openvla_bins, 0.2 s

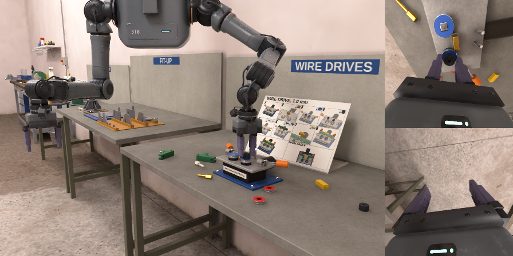R -549 66 1168, 2 98 17, -78 12 -62, 94. L 195 88 1137, 1 98 21, 97 -6 25, 33. Base. Camera 442, -1 -98 -21

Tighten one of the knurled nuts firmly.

128 128 128 128 128 128 255 128 128 128 127 49 111 90 128 128 128
